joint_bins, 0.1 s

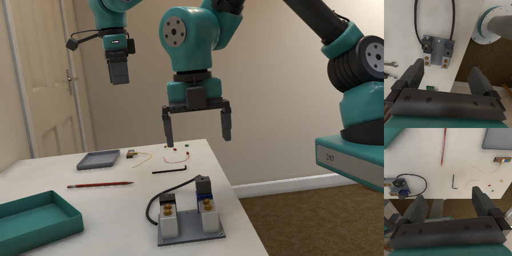R joints -6 32 90 -23 62 17, 656 -291 265, 0 0 -100, 0 -100 0, 94. L joints -30 40 112 -27 41 -48, 547 9 155, 0 0 -100, -98 18 0, 94. Camera 720 667 301, -24 -95 -19, -96 26 -10

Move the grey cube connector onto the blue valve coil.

128 128 128 128 128 128 255 128 127 127 129 130 127 254
